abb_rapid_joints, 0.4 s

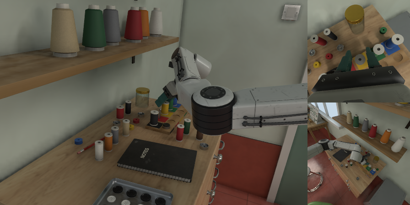R joints 15 77 80 94 -49 -73 131, 635 -562 913, 33 -55 -77, -86 -51 0, 44. Torso joints 337. Base. Camera 975 344 1281, -29 -88 -36, -96 29 7
MoveAbsJ [14.6,77.4,80.0,93.8,-48.6,-73.1,131.3], vmax, fine, tool0;
g_MoveTo 44.0;
Set_torso [337.1];
Set_base [0.0,0.0,0.0];

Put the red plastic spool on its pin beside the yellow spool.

MoveAbsJ [10.1,77.4,78.2,89.5,-49.0,-63.9,140.5], vmax, fine, tool0;
Set_base [0.2,-0.2,0.0];
